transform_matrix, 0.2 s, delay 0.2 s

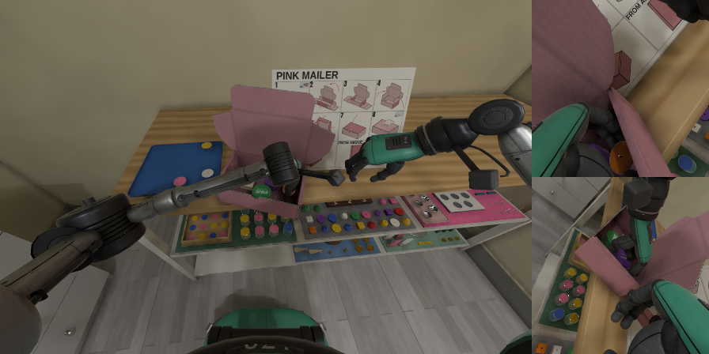R 434 -246 107, 20 -5 -98, 25 97 0, 31, tips 15 24 124, 24 70 126, 7 70 126, -10 40 66, -22 39 60. L 460 -68 26, 0 0 -100, -96 27 0, 30, tips 16 -27 124, 23 -72 125, 6 -72 125, -10 -42 56, -22 -41 51. Base. Head 0 41. Camera 139 0 440, 66 0 -75, 0 -100 0
right matrix: -0.948 0.246 0.201 0.434 0.240 0.969 -0.052 -0.246 -0.208 -0.001 -0.978 0.107; gripper: 0.031; thumb: 0.015 0.024 0.124; index: 0.024 0.070 0.126; middle: 0.007 0.070 0.126; ring: -0.010 0.040 0.066; little: -0.022 0.039 0.060
left matrix: -0.267 -0.964 0.004 0.460 -0.964 0.267 -0.002 -0.068 0.001 -0.005 -1.000 0.026; gripper: 0.030; thumb: 0.016 -0.027 0.124; index: 0.023 -0.072 0.125; middle: 0.006 -0.072 0.125; ring: -0.010 -0.042 0.056; little: -0.022 -0.041 0.051
base: 0.000 0.000 0.000
head: 0.001 0.719

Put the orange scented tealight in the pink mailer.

right matrix: -0.948 0.246 0.202 0.434 0.240 0.969 -0.051 -0.247 -0.208 0.000 -0.978 0.107; index: 0.024 0.071 0.126; little: -0.021 0.039 0.060
left matrix: -0.267 -0.964 0.006 0.460 -0.964 0.267 -0.005 -0.069 0.003 -0.007 -1.000 0.020; gripper: 0.032; thumb: 0.015 -0.025 0.124; index: 0.024 -0.073 0.125; middle: 0.006 -0.074 0.125; ring: -0.011 -0.042 0.056; little: -0.021 -0.041 0.051
head: -0.002 0.719
